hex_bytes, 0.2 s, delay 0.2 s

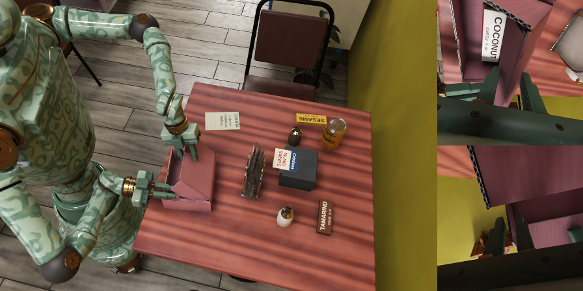R -145 971 462, 99 11 -7, 7 1 100, 16. L -93 915 561, 22 94 -28, 96 -25 -9, 32. Base. Camera 1910, 0 83 55, 100 0 0

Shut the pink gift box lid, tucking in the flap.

8007787B5800800800DB0800800800800800800B7D800800800
